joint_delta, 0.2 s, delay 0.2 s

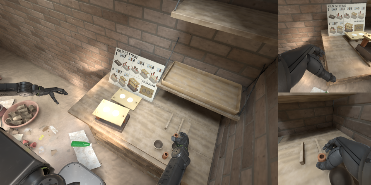R joints 64 73 -83 66 120 -19 23, 605 -522 78, 44 54 -72, 77 -63 0, 44, tips 13 12 104, 17 68 105, 3 68 105, -10 68 102, -23 70 92. L joints 77 90 -95 131 61 -31 78, 435 249 121, 6 -60 -79, -98 -19 7, 75, tips 13 5 105, 18 -83 105, 3 -83 105, -11 -84 103, -23 -81 90. Torso joints 660. Base. Camera 171 -450 897, 58 28 -77, 49 -87 5

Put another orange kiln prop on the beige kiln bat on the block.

R463481520481529516463487t500509499i500493500m500493500r500490500l500489500 L500501500501500500500499t500499500i500500500m500500500r500500500l499497498
